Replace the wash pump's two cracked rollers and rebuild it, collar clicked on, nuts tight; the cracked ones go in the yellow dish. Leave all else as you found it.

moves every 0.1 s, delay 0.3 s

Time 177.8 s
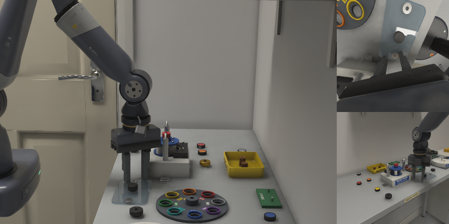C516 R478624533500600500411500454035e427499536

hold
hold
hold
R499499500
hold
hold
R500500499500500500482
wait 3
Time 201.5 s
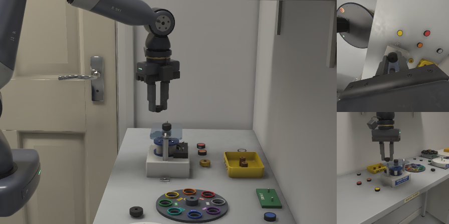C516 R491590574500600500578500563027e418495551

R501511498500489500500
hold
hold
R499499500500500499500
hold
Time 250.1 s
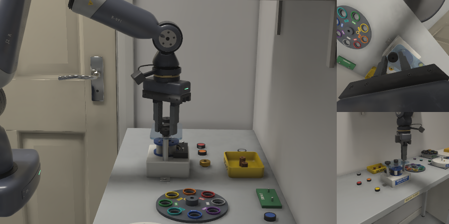C516 R496596544500600499408500539033e422496541

R499500500500447500500
R499500500500447500500
R499499500500446500500
R500499499500447500500
R500499500500446500500
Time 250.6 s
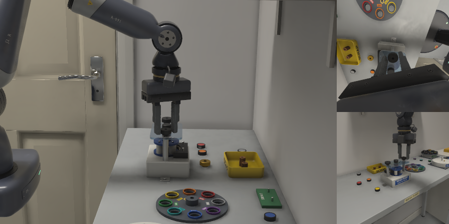C516 R496596544501600500417500444033e422496541

R499500500501447501500
R499500500501447501500
R499499499500447500500
R499499499500447500500
R499499500500446500500
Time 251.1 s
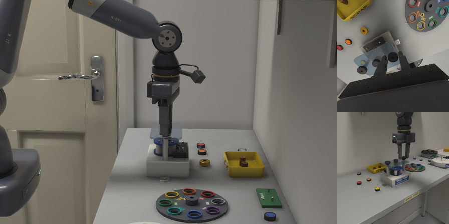C516 R496596544500600500500500400033e423497541

R500500500501446500500
R499500500501447500500
R499500499500448500500
R499499499500447500500
R499499499500446500500
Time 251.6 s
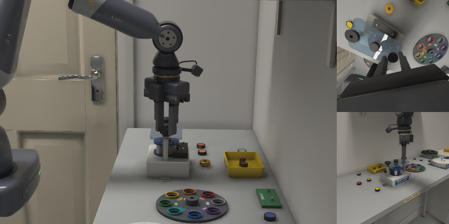C516 R496596544500600501584500446033e423497541

R499500499501446500500
R499500500501447500500
R500499500500447500500
R499499500500447500500
R499500499500450500500
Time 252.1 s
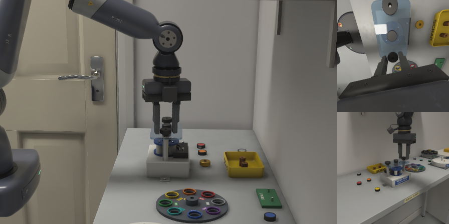C516 R496596544499600501595500531033e423497541

R499500499500469500500
R499499500500492500490
R499499500500520500500
R500499500500542499500
R500499499500551499500
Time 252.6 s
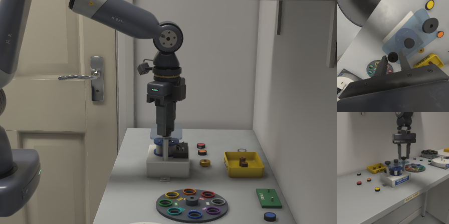C516 R496596544499600499547501588032e423497541

R500499499500553500500
R500499499500553500500
R500499499500554499500
R500499499499553500500
R500499499499553500500
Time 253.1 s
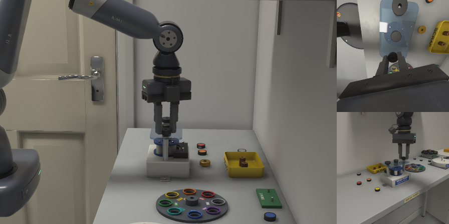C516 R496596544499600500598501518026e423497541

R500499499499554500500
R500499499500553499500
R500499499499553499500
R500499499499554500500
R500499499499553500500
